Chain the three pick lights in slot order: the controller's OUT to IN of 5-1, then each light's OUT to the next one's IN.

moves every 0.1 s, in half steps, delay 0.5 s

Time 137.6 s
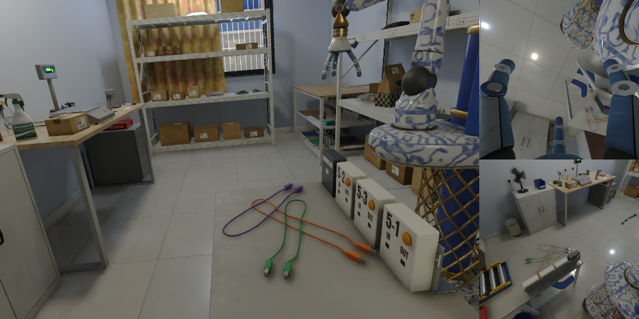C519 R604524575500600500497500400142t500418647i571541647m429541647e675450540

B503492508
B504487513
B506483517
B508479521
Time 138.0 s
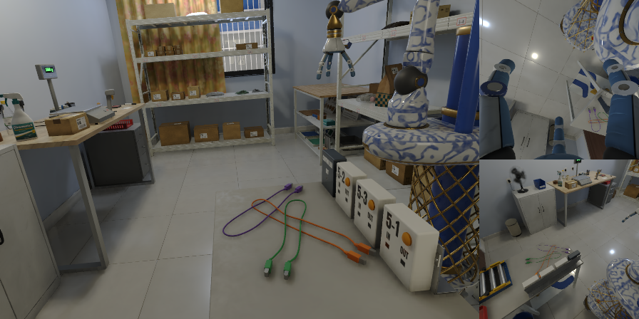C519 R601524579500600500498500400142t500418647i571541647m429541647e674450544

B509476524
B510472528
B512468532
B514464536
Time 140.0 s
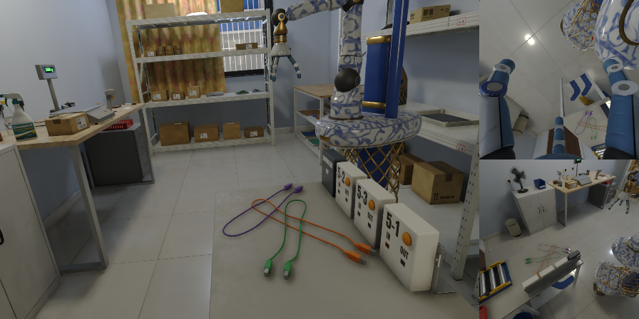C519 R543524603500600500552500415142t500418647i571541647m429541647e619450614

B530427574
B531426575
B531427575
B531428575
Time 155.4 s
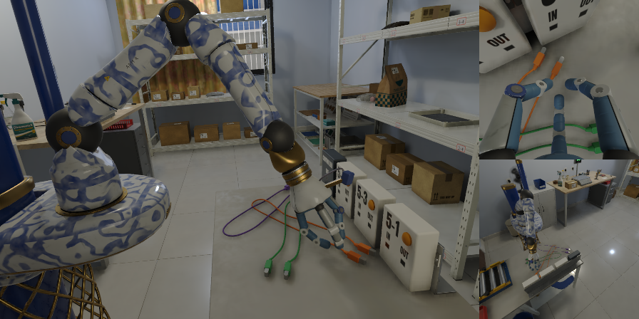C519 R546596384544587475425520438024t500480647i517510646m483510646e472482423

R498516500
hold
hold
R504512504t500500501
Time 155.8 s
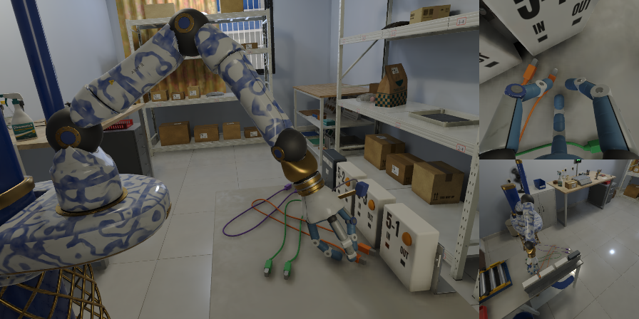C519 R550601380543587474423520440024t500480646i517510646m483510646e475486422

R509510507
R511510509t500499502
R511512511498500504500t500497502
R511514509494500505500t500499501
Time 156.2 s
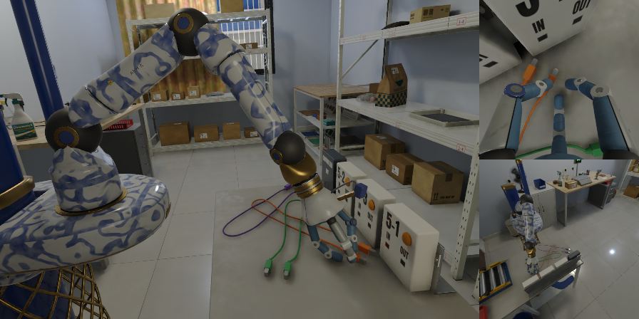C519 R550601380544586475423522440024t500480646i517510646m483510646e475486420

R511512511490500505500i498499500m502499500
R511514511486502505500t500501500i496498500m503498501
R509514509482502502500t500502499
R509512509478502496500i496498500m495501502
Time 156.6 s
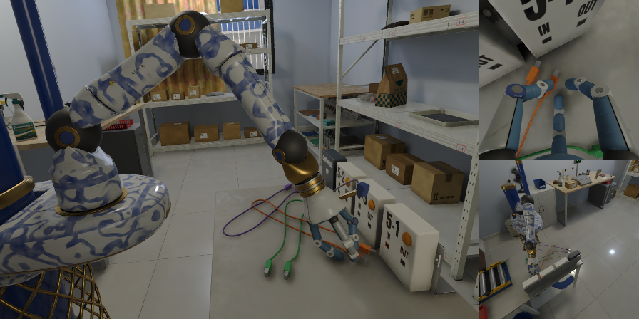C519 R551602381544586475423521440024t500480647i517510646m483510646e476488424

R507512507475502490500i496497500
R503512506477502488500i496497500
R500512502481502488500i496497500
R502514500485502489500i495497500
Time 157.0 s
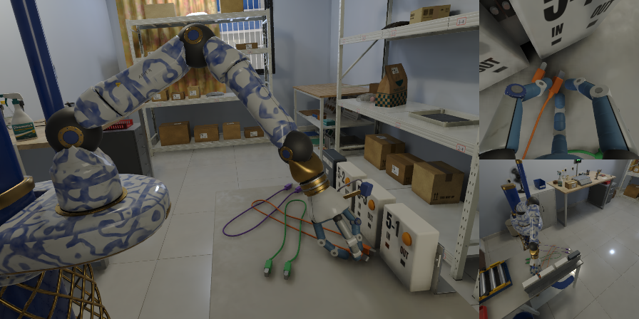C519 R554603383541586469422515439018t500479647i515509646m491508644e477496436

R504514500489502491500t500504499i497498498m494498503
Rt500509497i491495494m500495500
Rt500514494i486492490m504492497
R504504498t500514493i484491489m504492496
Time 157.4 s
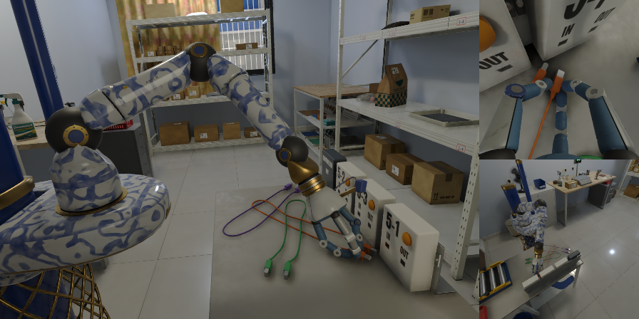C519 R554603384546576454422510438013t500479647i511506647m494509643e475504449

R502492498t500515494
R502482498t500514494
R500472500t500512495i487492492m503493498
R500466502t500510496i490492494m502494499
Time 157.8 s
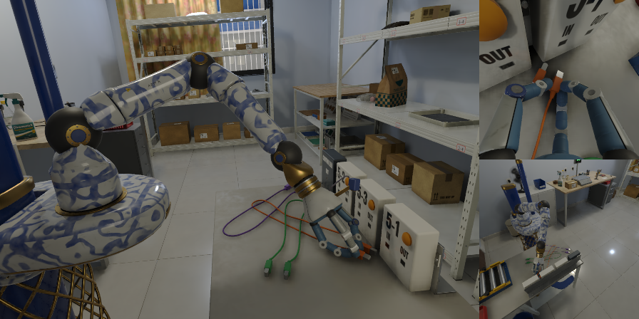C519 R554604384548573451422510438009t500480647i509505646m497507642e474507453

R500466500i490493494
R500478498t500509496m503494497
Rm504494497
R500498500
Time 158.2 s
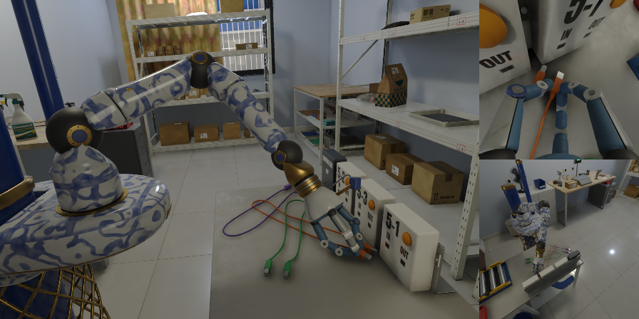C519 R555600384549572451422510438009t500481647i507506646m496508642e473505453

hold
hold
hold
R497490512494492497500t500511495i489491492m507494495
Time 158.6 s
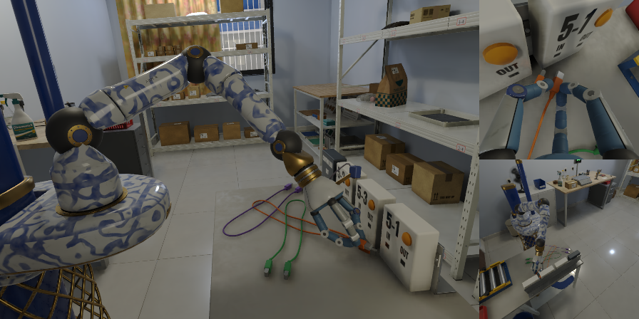C519 R555596384549572451422510438009t500481647i506506646m495508643e472502454

R495482529489484495500t500515493i485489489m511492492
R487478555486476497500i484489488m512491492
R484482580486470499500t500516493i484488488m510489493
R482486600486466501500
R480490608486466503500
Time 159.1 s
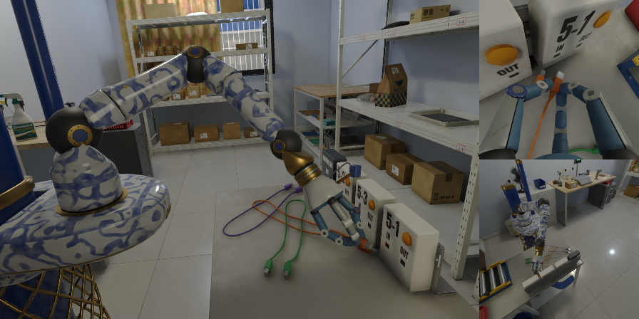C519 R555595385550571450423510436009t500481647i506506646m495508643e471501454

R481494610486466505500t500516492
R483494612488466505500
R485498612491468507500
R485500612491468507500
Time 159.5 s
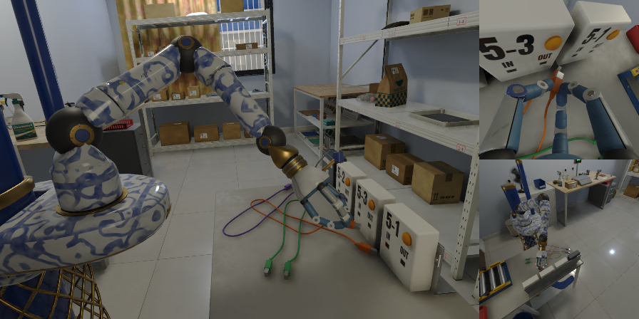C519 R552591401561565455438504421008t500481647i506506646m495507643e463494459

R487502614491468507500
R489502610493468509500
R492506607493468509500
R496506601495470509500t500517492i483488487m511489491
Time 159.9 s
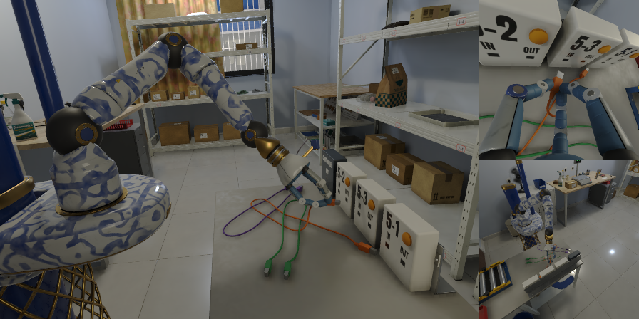C519 R548590424568564465459494409008t500481647i506506646m495507643e452492468

R500508586497474508500t500516492i484488488m510490492
R505510572499476508500
R513512551501480506500
R517512532503486506500t500517492i483488487m511489491
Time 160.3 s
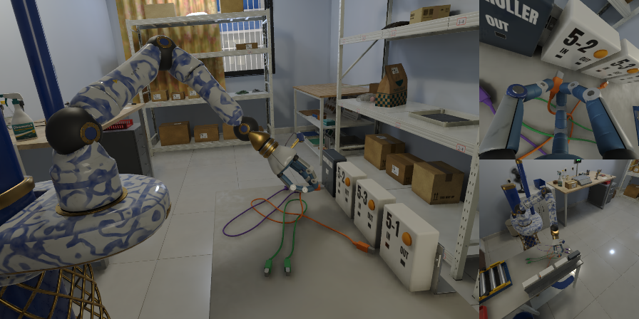C519 R546590448571566477482486403008t500481647i506506646m495508643e443493475

R512506515502492504500
Rt500516492i484488488m510490492
hold
hold
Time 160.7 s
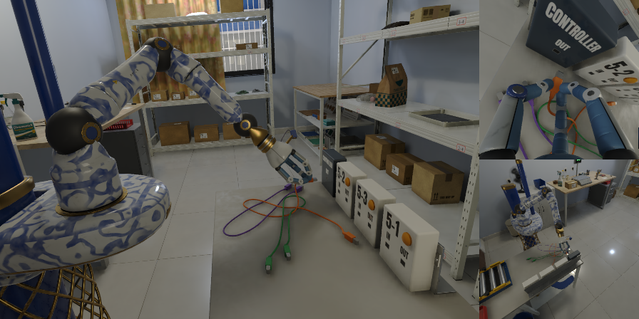C519 R546593464571570488499484401008t500481647i506506646m495508643e443493475

hold
R500500500
R502500500502500500500
R510504497508502499500
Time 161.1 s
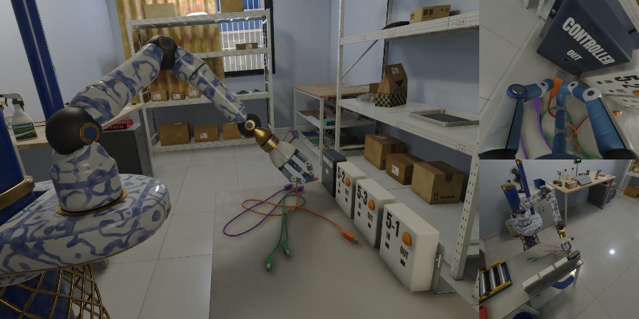C519 R548594466570571491503484401008t500481647i506506646m495508643e446493473

R520506496514504499500
R526506495518504500500
R526502497518504500500
R520500498512502499500t500517492i483488487m511489491
R514498501t500516492i484488488m510489492
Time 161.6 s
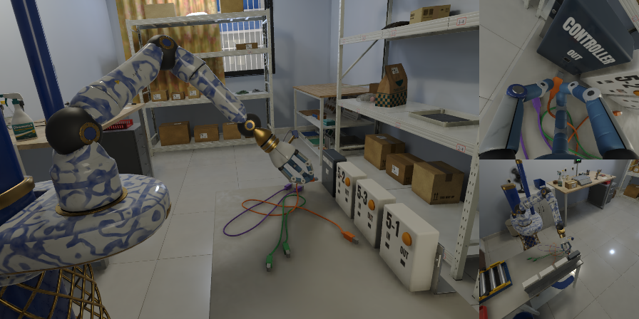C519 R548594466570571492503485401008t500481647i506506646m495508643e448492471

R512498501
R510500501
R510500499
R512500501i483488487m511489491
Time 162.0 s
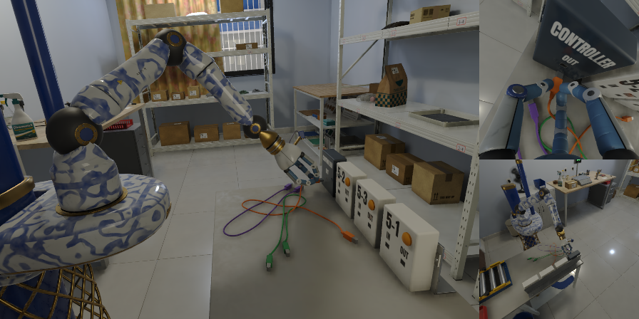C519 R553595465570571498500497400008t500481647i506506646m495508643e456490463

R512500501t500518491i481486485m513488490
Rt500520490i479485483m516486487
R510500499t500520489i478484481m517485486
Rt500521489
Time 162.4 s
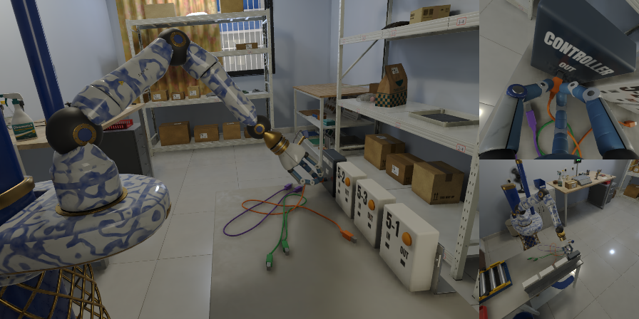C519 R555595466570571499500498400008t500482647i506506646m495508643e457490462

hold
R502500498
R494500499
R488502497
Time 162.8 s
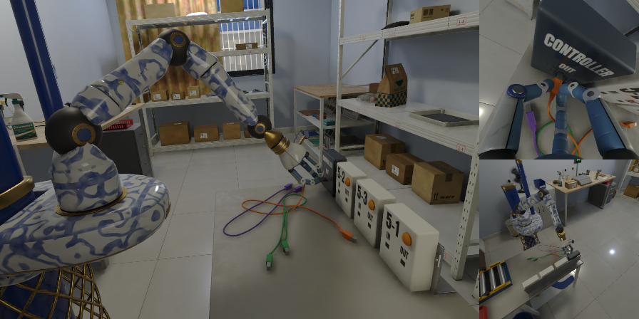C519 R556595466570571499500498400007t500482646i505506645m495508643e457490462

R482502498t500518491i481485484m514487489
R484500500t500514494i485488489m510489493
R488500499t500515493i485488488
hold
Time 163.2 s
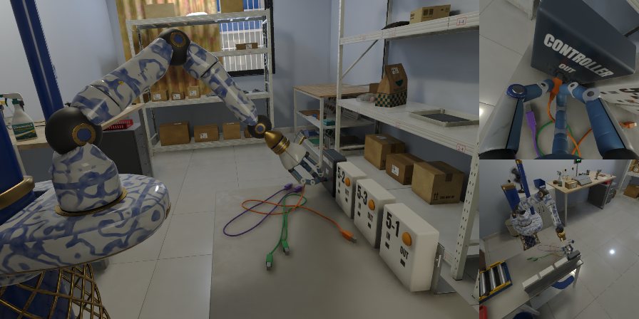C519 R555595466570571499500498400007t500482646i505506645m495508643e457490462

hold
hold
R502500502496498498500
R504500502490498497500
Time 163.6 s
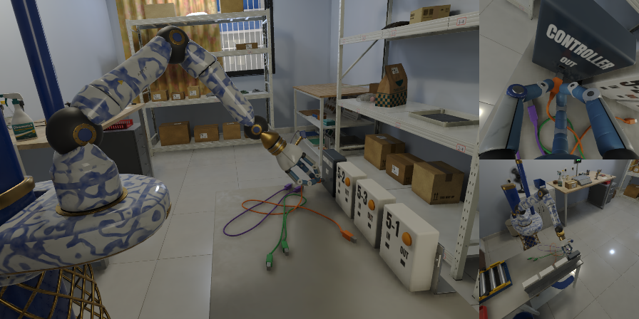C519 R552595466570571499500498400008t500482647i505506646m494508643e456489462

R506500503485496495500
R508498503487496495500
R508498501492498497500
R510498501
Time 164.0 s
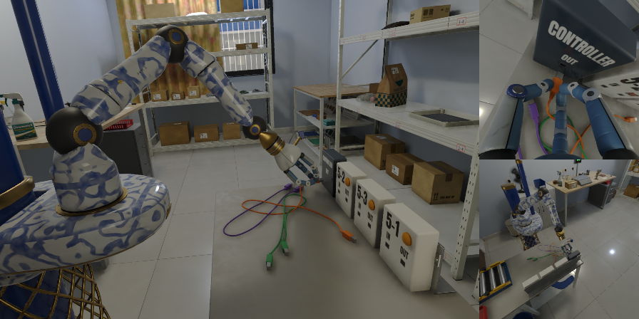C519 R552595465571571498501497400008t500482647i505506646m494508643e455489463

R512500501
R510500499
R510500499
R512498501t500516492i484487487m512489491
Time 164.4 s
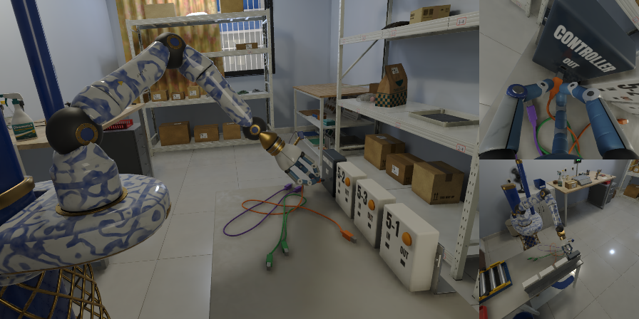C519 R554595466572569494503489401008t500482647i505506646m494508643e452493469

R512500501t500518491i482486485m514488489
Rt500520490i480485483m517486487
Rt500521489i479484482m518486486
hold
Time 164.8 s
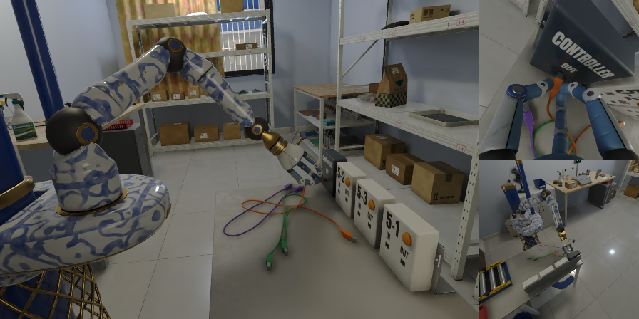C519 R555595466573569494503488401008t500482647i505506645m494508643e453495469

hold
R502500500
R496500498
R488500499
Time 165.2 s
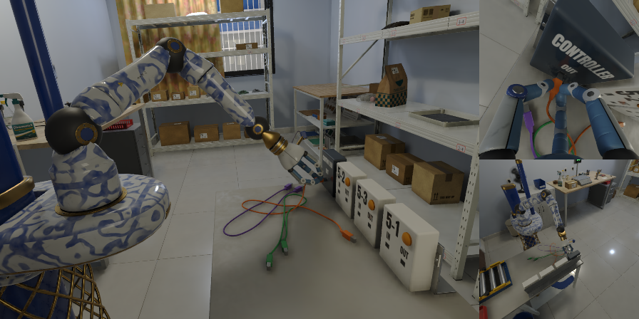C519 R556595466572569494503488401007t500482646i504507645m494508643e453495470

R482500498t500518491i481485484m514487489
R484500500t500514493i485488488m510489492
R490500499
R494500499t500515493
hold
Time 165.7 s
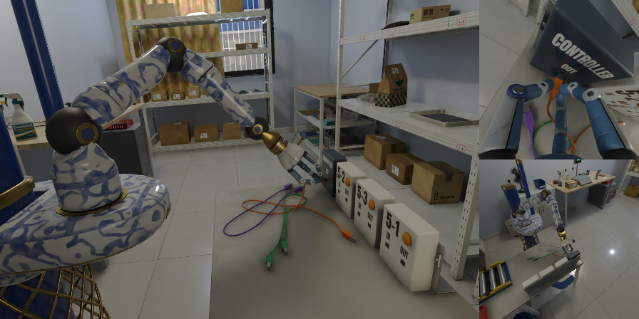C519 R555595466573568494502488401007t500482646i505506645m495508643e452494469

hold
hold
R506496499494500505500
R512488503489500507500
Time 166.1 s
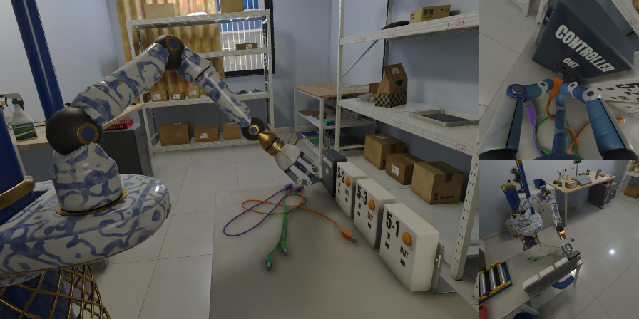C519 R552595466573568494502488401008t500482646i505506645m494508643e451493469

R513488505
R510492503
R512498499
R512500499
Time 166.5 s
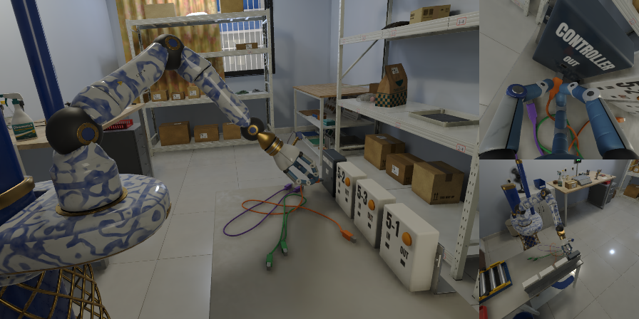C519 R552595466573569493502488401008t500481646i505506645m494507643e450494470

R512500501
R510498501
R508498501t500516492i484487487m512489491
Rt500518491i482486485m514488489
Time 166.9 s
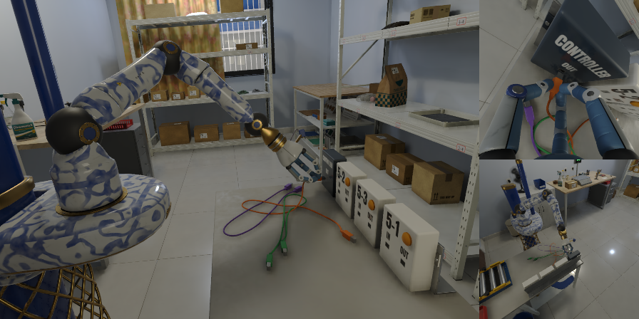C519 R555593466570570490503483401008t500481646i505506645m494507643e449497473

Rt500520490i480485483m516486488
Rt500521489i479484481m517486486
Rt500525486i475482477m521484482
R508502501499500494500t500531480i468478466m528480472
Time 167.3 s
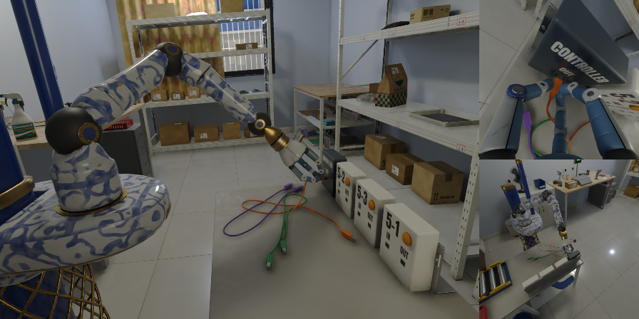C519 R556593466570570490503483401008t500482646i505506645m494507643e450498473

R512502501501500490500t500532479i467478464m529479471
R518504500501500490500i468477464
R524506500501500490500
R526504501
R528504501
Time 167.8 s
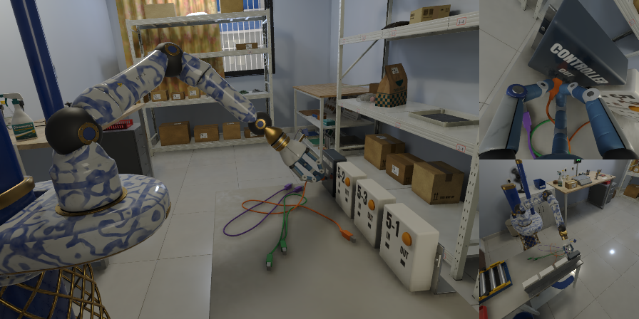C519 R557593466571569490503483402007t500483646i504506645m495508643e449498474

R526504501
R518502500
R508500499
R500498498
